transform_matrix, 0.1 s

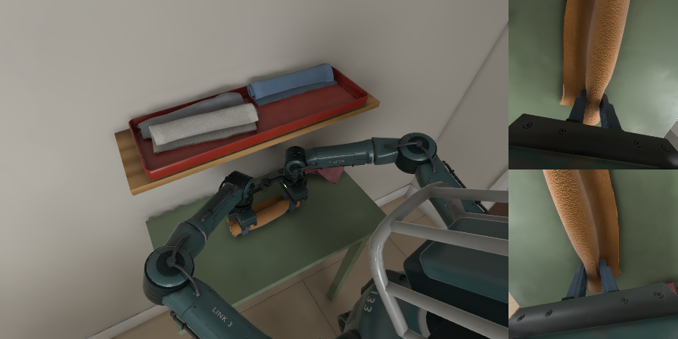R 519 -34 25, 0 0 -100, 100 0 0, 23. L 509 142 23, 0 1 -100, -100 0 0, 24. Base. Camera 53 316 836, 60 -29 -75, -44 -90 -1
right matrix: -0.003 1.000 0.003 0.519 1.000 0.003 0.000 -0.034 0.000 0.003 -1.000 0.025; gripper: 0.023
left matrix: -0.002 -1.000 0.001 0.509 -1.000 0.002 0.007 0.142 -0.007 0.000 -1.000 0.023; gripper: 0.024
base: 0.000 0.000 0.000

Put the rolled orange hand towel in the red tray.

right matrix: -0.003 1.000 0.002 0.519 1.000 0.003 -0.001 -0.034 -0.001 0.002 -1.000 0.026; gripper: 0.022
left matrix: -0.002 -1.000 0.000 0.509 -1.000 0.002 0.007 0.142 -0.007 0.000 -1.000 0.025; gripper: 0.023
